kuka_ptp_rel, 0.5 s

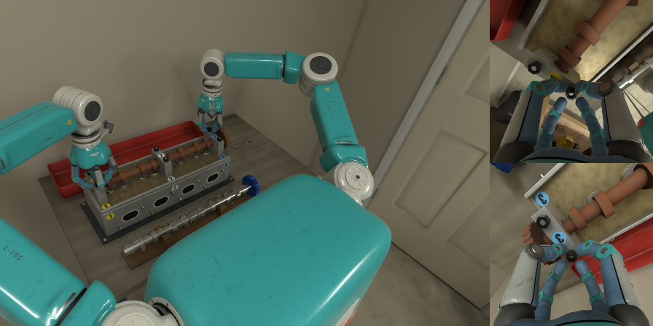R joints 117 57 -101 85 119 -83 36, 520 -225 168, 0 0 -100, 99 15 0, 21, tips 0 -17 123, 17 0 123, 0 17 123, -18 0 123. L joints 111 53 -85 94 -67 89 -33, 474 152 168, 0 0 -100, -11 -99 0, 21, tips 0 17 123, 17 0 123, 0 -18 123, -18 0 123. Torso joints 335. Base. Camera -132 300 732, 52 -57 -64, -66 -74 12

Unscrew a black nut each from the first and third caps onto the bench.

R: PTP_REL {A1 5.80, A2 -1.35, A3 -9.43, A4 -0.23, A5 5.78, A6 4.19, A7 56.75}
R: GRIP(21.3)
L: PTP_REL {A1 -3.90, A2 -0.50, A3 5.99, A4 0.14, A5 -3.10, A6 3.67, A7 -58.25}
